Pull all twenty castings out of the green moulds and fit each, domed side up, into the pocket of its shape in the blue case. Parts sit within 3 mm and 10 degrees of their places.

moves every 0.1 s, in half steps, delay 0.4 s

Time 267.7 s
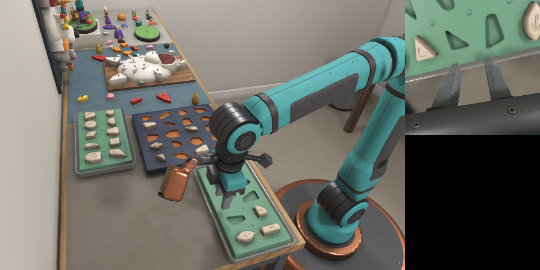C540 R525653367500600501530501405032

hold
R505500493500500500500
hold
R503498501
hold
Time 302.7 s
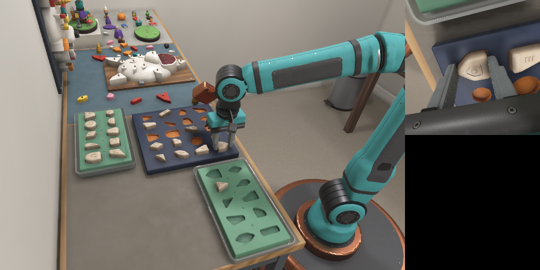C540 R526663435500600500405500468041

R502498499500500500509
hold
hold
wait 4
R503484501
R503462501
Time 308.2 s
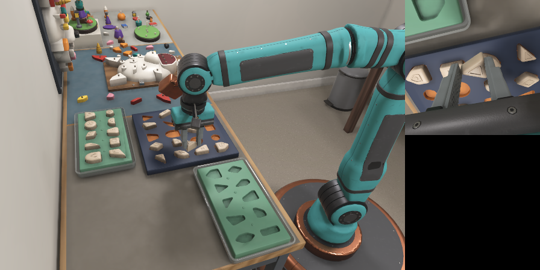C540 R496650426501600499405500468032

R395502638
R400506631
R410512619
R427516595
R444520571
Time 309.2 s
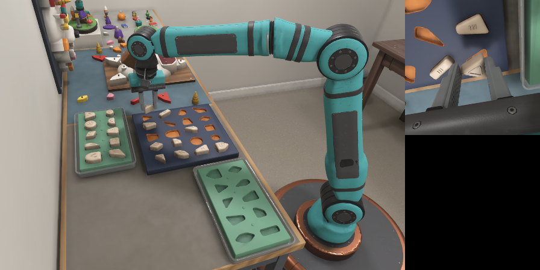C540 R461653471500600500405500468032

R502516499
R503532501
R503546501
R503546501
R504538498
R504528498
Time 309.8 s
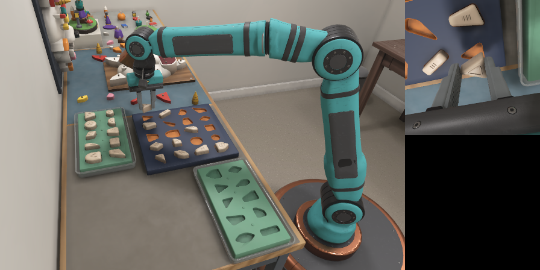C540 R460655472500600500405500468032

R502516499
hold
hold
hold
R502498499500500500510
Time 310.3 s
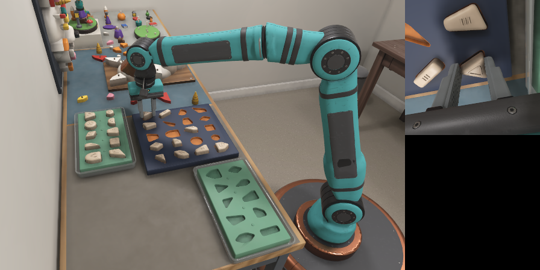C540 R460663472500600500405500468032

R502498499500500500509
hold
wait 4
R504496498
R504484498
R504460498
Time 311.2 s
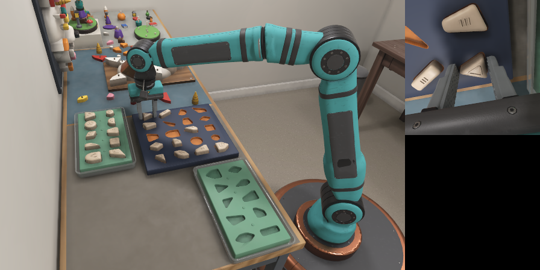C540 R460664473500600500405500468041

R489442496
R466436495
R428448490500500500503
R390464486
R359480482500502500500
R337490479
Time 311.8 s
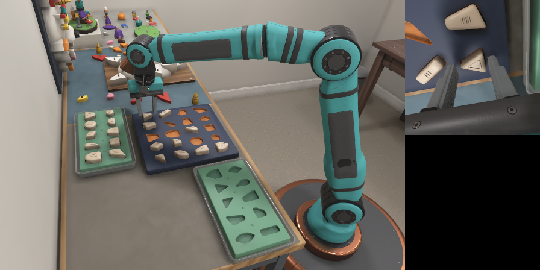C540 R459657472500600500405500468041

R333498479
R339502478
R362506480
R392508485
R428508490
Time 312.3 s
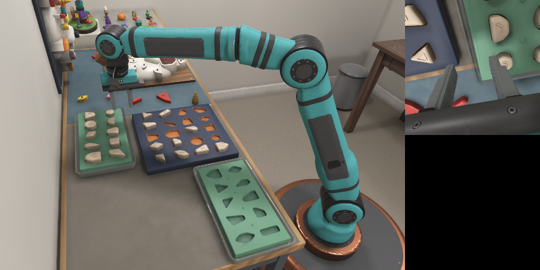C540 R433653469501600500405501469044

hold
R485500496
hold
hold
hold
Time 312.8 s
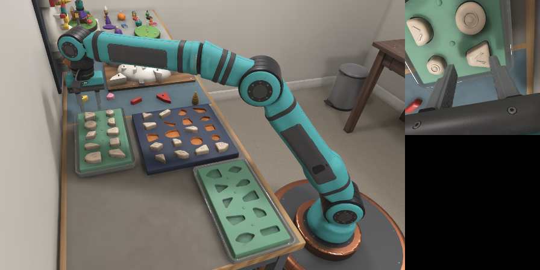C540 R412655467501600500405501469044

R501516497
R502530495500498500500
R502540495
R503536496
R504524498
hold
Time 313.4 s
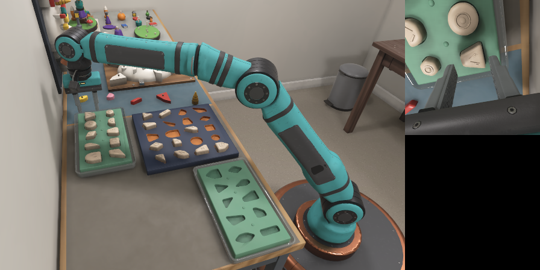C540 R411656467500600500405500469044

hold
R502498499500500500460
R502496499500500500460
R502496499500500500462
hold
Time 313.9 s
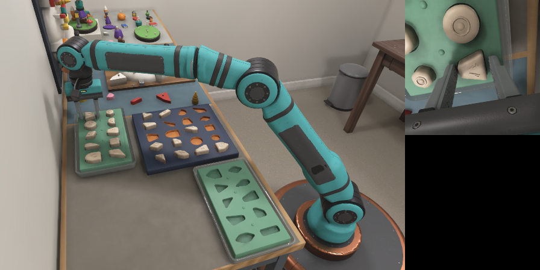C540 R411662466500600500405500468044

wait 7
R504496498
hold
hold
R504486498
R502476499
R502456499
R505442497
R524438490
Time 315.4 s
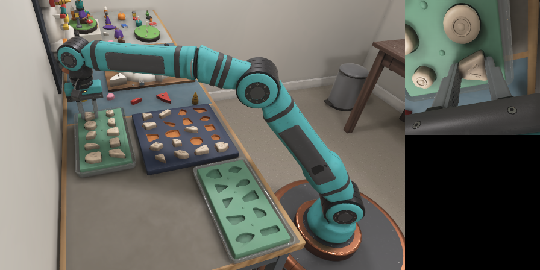C540 R411662466500600500405500468032

R551444481
R588458469
R620472458
R643484450
R655492444
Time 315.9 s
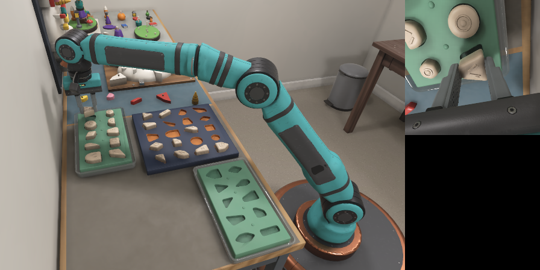C540 R413654466501600500405501468032

R663496442
R663500442500500500500
R658506445
R643510450
R616516459
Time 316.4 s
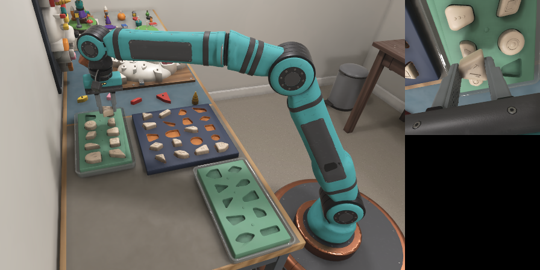C540 R436650457500600500405500468032

R588520469
R553516480
hold
hold
hold
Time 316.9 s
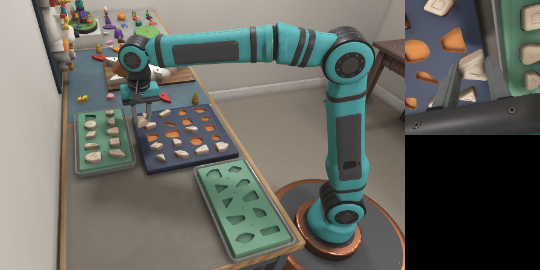C540 R464652447500600500405500468032

R504496498
hold
R504506498
R504522498
R504538500
R504546500
R502542499
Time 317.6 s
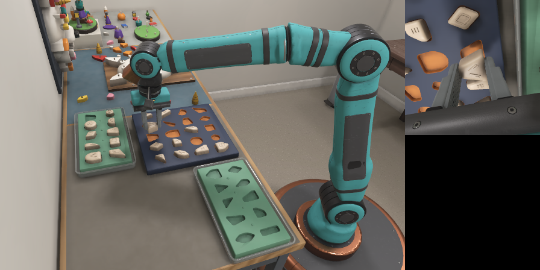C540 R468654445500600500405500468032

R502534499
R502522499
R502512499
hold
hold
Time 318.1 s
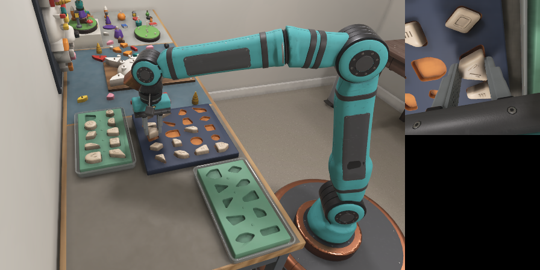C540 R469661446500600500405500468032

hold
R504496498500498500510
R504496498500498500509
hold
R502498499
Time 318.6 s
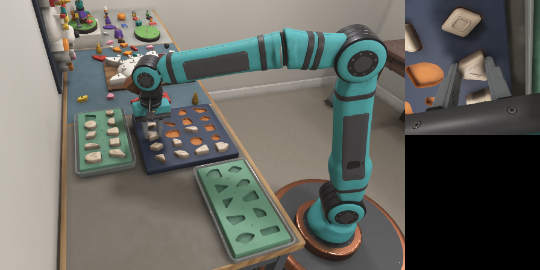C540 R468664446500600500405500468032

R502494499
R502474499
R500450500501502502500
R481438503501504502500
R458440506500508500506
R422456510500512500500
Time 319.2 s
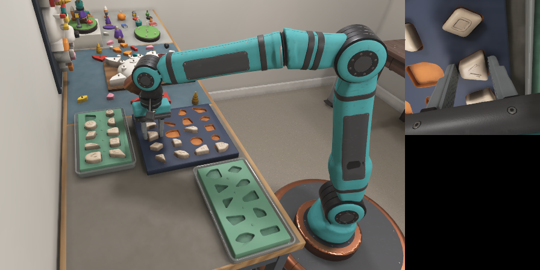C540 R469663445500600500405500467041

R393472514500516500500
R371484516500518500500
R359492518500520500500
R352496518500520500500
R352498518500520500500
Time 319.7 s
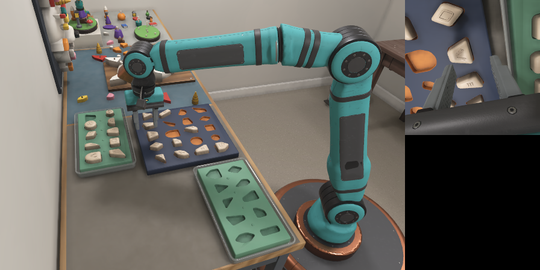C540 R459653447500600500404500473047

R360502519501518502500
R372504517501518502500
R397508514501514502500
R424508509500512500500
R455506505
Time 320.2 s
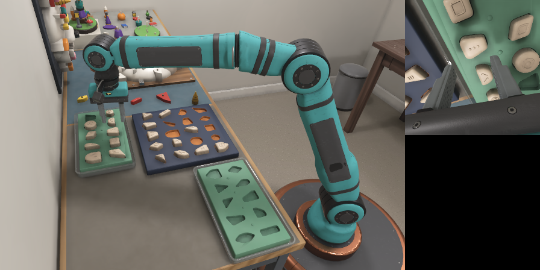C540 R431653451501600500401501486047

hold
hold
hold
hold
hold
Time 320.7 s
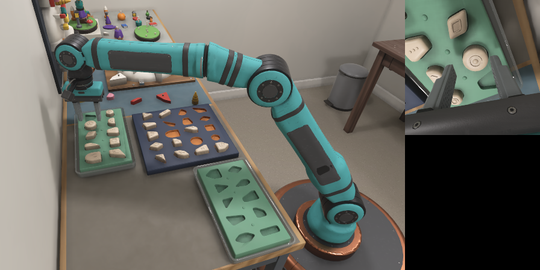C540 R416655453501600500400501493047

hold
R502514499
R502530499
R502540499
R502538499
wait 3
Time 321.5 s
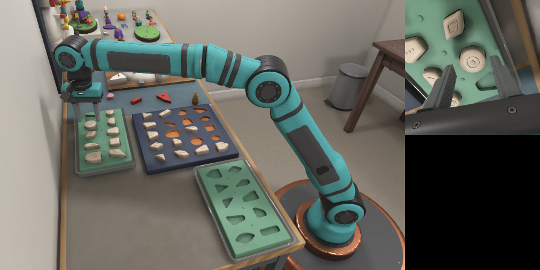C540 R415657453501600500400501493047

R502498499501500502460
R502498499501500502460
R502498499500500500463
hold
hold
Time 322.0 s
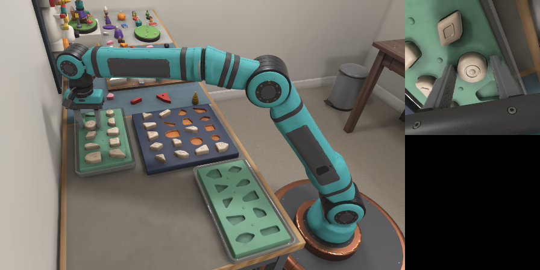C540 R415662453501600500400501493047

hold
R502490499
R502478499
R504458498
R508440498
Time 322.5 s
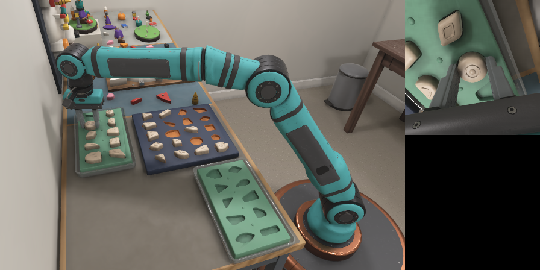C540 R415662453501600500400501493036

R527436495
R555444493
R595460488
R629472484
R656484482
R669490480
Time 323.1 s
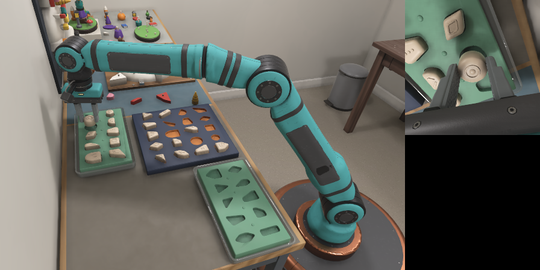C540 R417654453501600500400501493036

R676494481500500500500
R680496479
R681496481
R680498479
R680498479
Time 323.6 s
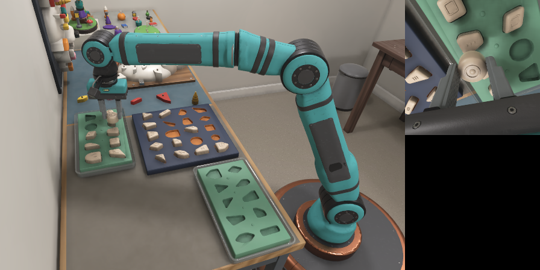C540 R442650450500600500400500493036

R678500480
R670504481
R655508482
R625516486
R595518488
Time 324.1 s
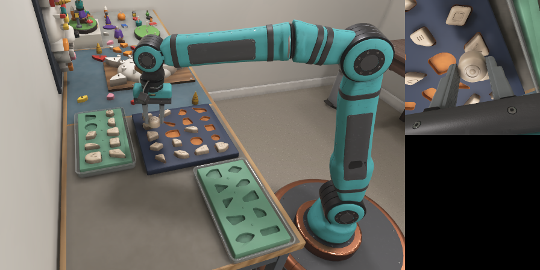C540 R477650446500600500400500493036

R557514494
hold
hold
hold
R502498499
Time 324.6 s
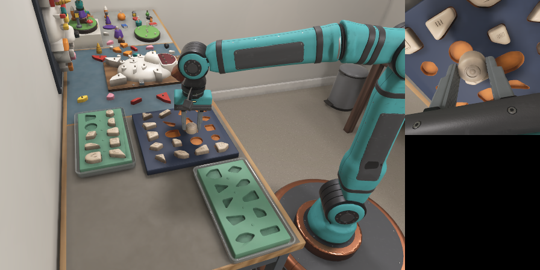C540 R503653443500600500400500493036

hold
R502506499
R502522499
R502538499
R502548499
R502544499
R502536499
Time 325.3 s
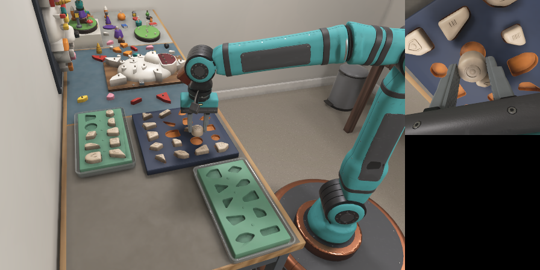C540 R505654443500600500400500493036

R502522499
R502512499
hold
hold
hold
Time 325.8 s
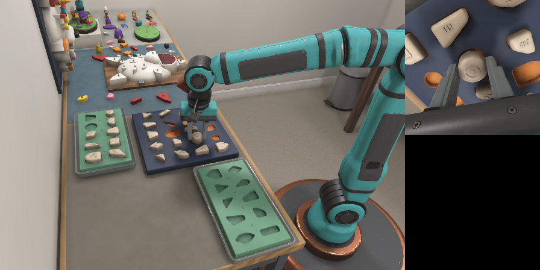C540 R505662443500600500400500493036

R503498501500500500510
R503498501500500500509
hold
hold
R502492499
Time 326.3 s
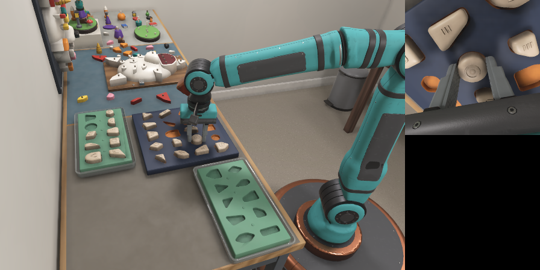C540 R505663443500600500400500493042

R502472499
R499450498
R480440496
R453444497501502502488
R413458497500504500500
R381472495500506500500
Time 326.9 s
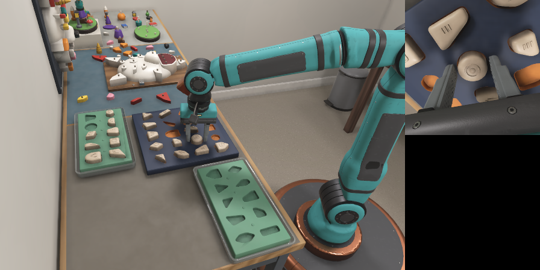C540 R505662443501600500400500493045

R356484494500508500500
R343494494500508500500
R338498494501508502500
R335498493500508500500
R334498492499508503500
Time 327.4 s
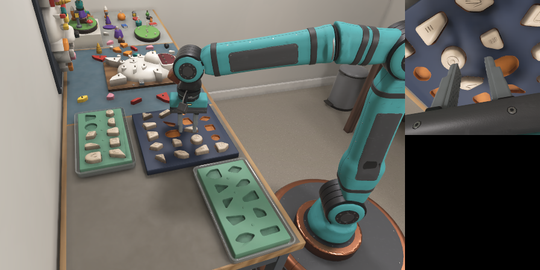C540 R492653442500600500400500495033

R333498493499508503500
R333500493499508503500
R335500493501508502500
R344502493500508500500
R359504495
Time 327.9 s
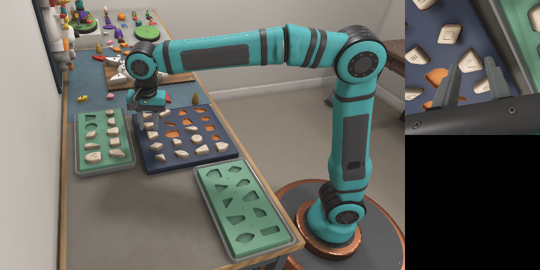C540 R459652442501600500400501501033

R385508495498506501500
R415508496
R450506498
R477502498501502502500
hold
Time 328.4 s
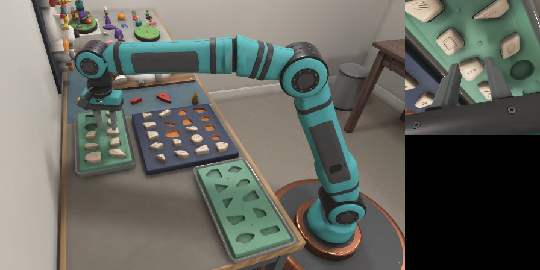C540 R428653441501600500400501506033

hold
hold
R502512499
R502528499
R502538499
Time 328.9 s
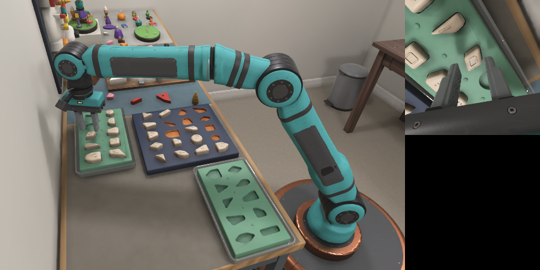C540 R419655440500600500400500507033

R502538499
R502524499
hold
hold
R502498499500500500467
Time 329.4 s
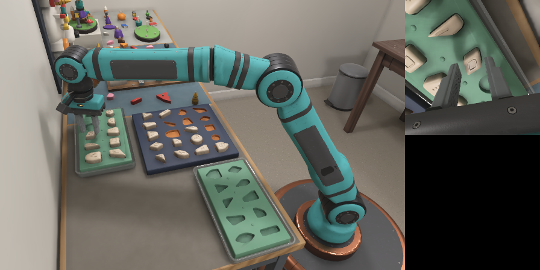C540 R419659440500600500400500507033

hold
hold
hold
hold
hold
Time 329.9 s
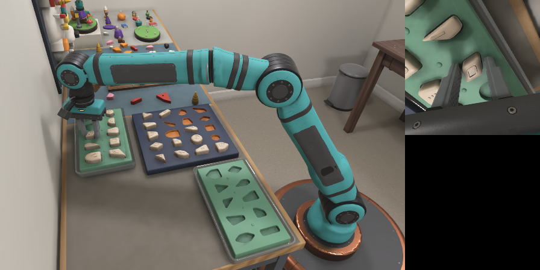C540 R419662440500600500400500507023

R504488498
R504478498
R504456498
R506440499500502500500
R523438506500506500500
R548446516500510500500
R585460531500514500500
R616472543500518500500
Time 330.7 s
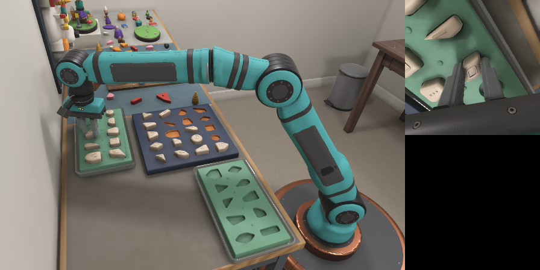C540 R419658440500600500400500507022

R638484551500522500500
R653492555500524500500
R659496557500524500500
R661496558502524499500
R661496558502524499500
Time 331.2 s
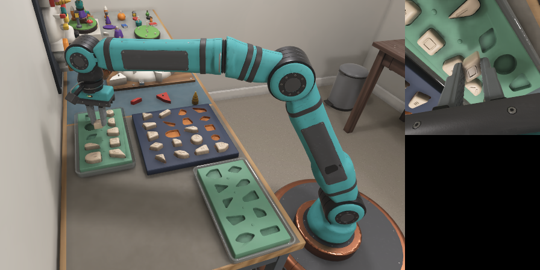C540 R432650445500600500401500516022

R660496560502524499500
R660498560502522499500
R660498560500522500500
R661498558502522499500
R660500556500524500500
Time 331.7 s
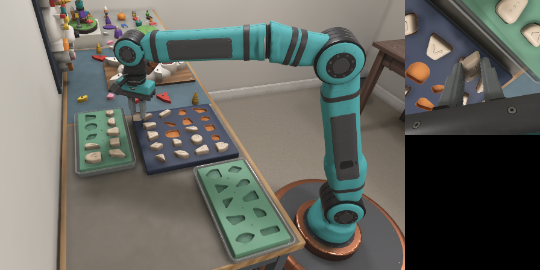C540 R462650456500600500405500532022

R652504553501524497500
R640510550501522497500
R612516540501518497500
R585518531502514499500
R551514517
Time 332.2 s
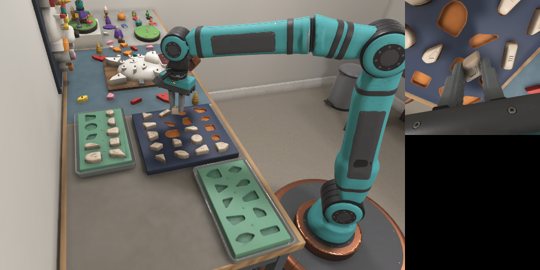C540 R493650468499600500411499546022

hold
R510502502
hold
hold
hold
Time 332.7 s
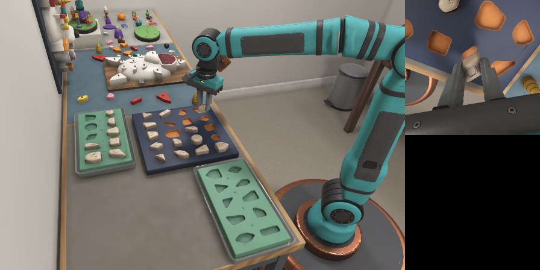C540 R512653475500600500417500555022

R502514499500496500500
R504532500500492500500
R504546500500492500500
R504548500
R502538499
R502528499
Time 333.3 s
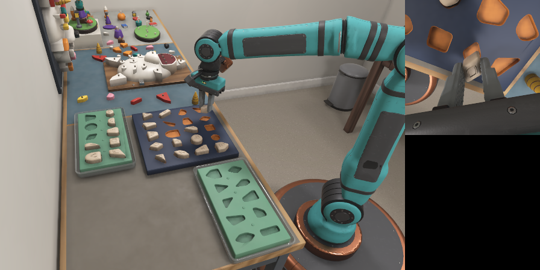C540 R512655475500600500416500554022

R502516499
hold
R502502499
hold
hold
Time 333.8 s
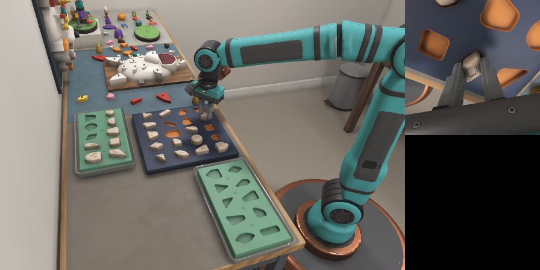C540 R512663475500600500415500552022

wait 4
R502498499500500500510
hold
hold
R502498499
R502484499
R502462499
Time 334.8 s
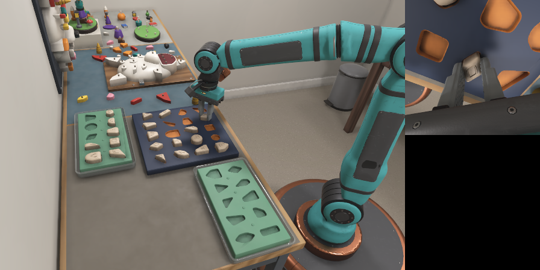C540 R512664475500600500415500552032

R492444493500496500500
R473438482500492500500
R442448464500484500522
R409464448500480500500
R381478432500474500500
R365488423500472500500
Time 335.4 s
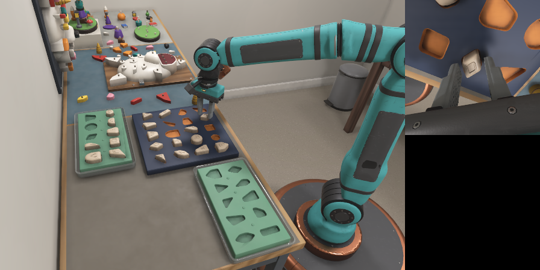C540 R512659475500600500414500552032

R356494418498472501500
R352496416499472503500
R352498416499472503500
R352498416499472503500
R352498416498472501500
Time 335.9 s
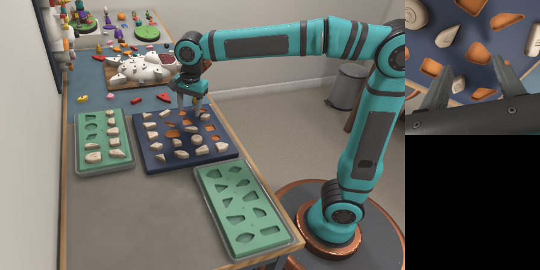C540 R492653464501600500408501538054

R350498416498472501500
R350498416498472501500
R349500415499472503500
R356500418499474503500
R365504423499474503500
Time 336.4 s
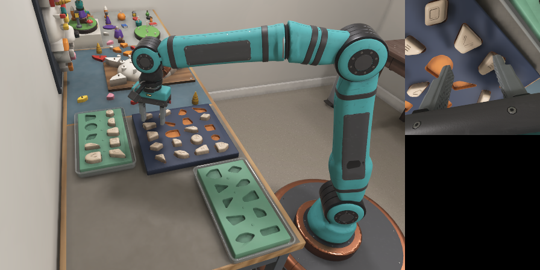C540 R463653448501600500402500520054

R386506434500476500500
R411508448500480500500
R442508464
R470504480499494503500
hold
